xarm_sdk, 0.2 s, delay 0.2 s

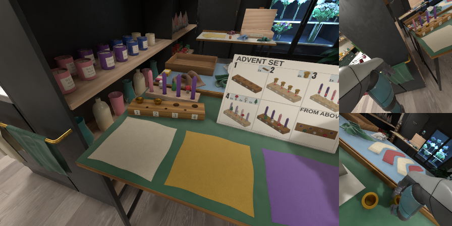R 809 -741 39, 1 0 -100, 99 -12 1, 19, tips 22 38 152, 31 75 154, 5 80 154. L 409 599 154, 0 0 -100, -100 0 0, 119, tips 21 13 152, 30 -130 154, 6 -130 154. Base. Head 4 37. Camera 264 6 446, 80 6 -60, 7 -100 0
right.set_servo_cartesian([808.9, -741.1, 39.5, 179.6, 0.0, 83.4])
right.set_gripper_position(135)
right.move_thumb(22.0, 38.0, 151.8)
right.move_index(30.5, 75.2, 153.7)
right.move_middle(5.3, 79.5, 154.2)
left.set_servo_cartesian([409.1, 599.3, 154.1, 180.0, 0.0, -90.0])
left.set_gripper_position(850)
left.move_thumb(21.4, 13.5, 151.9)
left.move_index(29.9, -129.6, 153.6)
left.move_middle(5.7, -130.1, 154.5)
base.move(0.0, 0.0, 0.0)
head.move(4.0, 37.0)

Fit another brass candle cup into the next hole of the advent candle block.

right.set_servo_cartesian([808.9, -741.2, 64.0, 179.6, 0.0, 83.4])
right.set_gripper_position(28)
right.move_thumb(22.9, 51.6, 148.1)
right.move_index(29.5, 67.1, 150.7)
right.move_middle(6.5, 72.4, 151.2)
left.set_servo_cartesian([409.0, 599.2, 154.1, 180.0, 0.0, -90.0])
base.move(0.0, 0.1, 0.0)
